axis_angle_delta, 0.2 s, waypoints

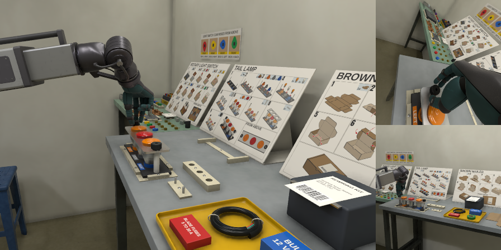R 642 141 92, 2 0 -100, 35 94 1, 29, tips 15 26 122, 24 69 123, 6 69 123, -9 31 78, -18 32 70. Base. Camera 727 -732 282, 9 97 -23, 100 -9 3

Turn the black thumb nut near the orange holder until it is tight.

position: 0.0 0.1 0.0; rotation: 0.48 0.27 -0.84 0.4; gripper: 2.7; thumb: 0.0 0.2 0.0; index: 0.0 0.0 0.0; middle: 0.0 -0.2 0.0; ring: 0.0 0.0 -0.1; little: 0.0 0.0 0.0
base: 0.0 0.1 0.0
